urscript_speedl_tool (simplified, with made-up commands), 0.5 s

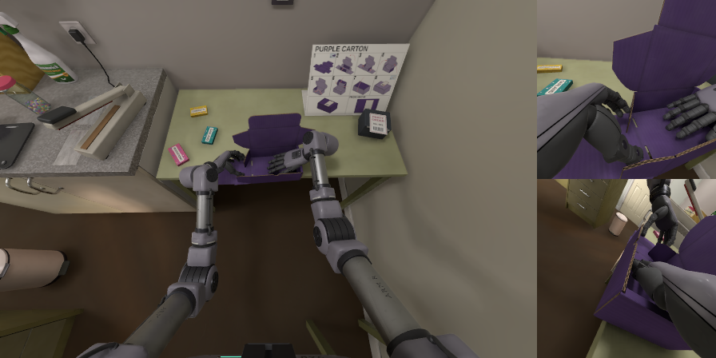R 102 735 363, 1 100 -1, -100 1 2, 27, tips 55 104 74, 30 143 97, 5 149 107, -20 145 98, -44 123 85. L -114 680 367, 68 73 4, 6 1 -100, 64, tips 15 -7 125, 24 -84 125, 5 -87 125, -14 -87 122, -36 -87 109. Base. Head 0 66. Camera 1511, 0 91 41, 100 0 0

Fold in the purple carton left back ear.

right: speedl(in_tool([0.000, 0.000, 0.000, 0.00, 0.00, 0.00]), a=5)
right: rq_move(186)
right: set_thumb([0.000, 0.000, 0.000])
right: set_index([0.000, 0.000, 0.000])
right: set_middle([0.000, 0.010, -0.008])
right: set_ring([0.000, 0.000, 0.000])
right: set_little([0.000, 0.000, 0.000])
left: speedl(in_tool([0.049, 0.002, 0.049, 0.05, 0.15, 0.07]), a=5)
left: rq_move(86)
left: set_thumb([0.000, 0.000, -0.002])
left: set_index([0.001, -0.003, -0.001])
left: set_middle([0.000, 0.000, 0.000])
left: set_ring([0.000, 0.000, 0.000])
left: set_little([0.000, 0.000, 0.000])
set_base([0.000, 0.000, 0.000])
set_head([0.00, 0.00])
